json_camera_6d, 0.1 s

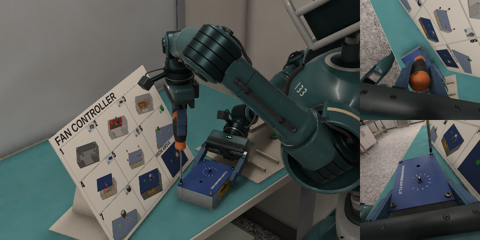R 89 140 1579, -45 74 -49, -87 -23 44, 100. L -2 15 1437, 1 88 47, -24 -46 86, 33. Base. Camera 1783, -2 -87 -49
{"right": {"position": [0.089, 0.140, 1.579], "rotation": [-0.216, -0.627, -0.749, -0.867, -0.229, 0.442], "gripper": 0.100}, "left": {"position": [-0.002, 0.015, 1.437], "rotation": [-0.970, 0.123, -0.212, -0.245, -0.457, 0.855], "gripper": 0.033}, "base": [0.000, 0.000, 0.000]}

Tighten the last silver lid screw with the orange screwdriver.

{"right": {"position": [0.089, 0.140, 1.579], "rotation": [-0.216, -0.626, -0.749, -0.867, -0.230, 0.442], "gripper": 0.090}, "left": {"position": [-0.003, 0.018, 1.439], "rotation": [-0.965, -0.122, 0.233, 0.263, -0.468, 0.843], "gripper": 0.000}, "base": [0.000, 0.000, 0.000]}
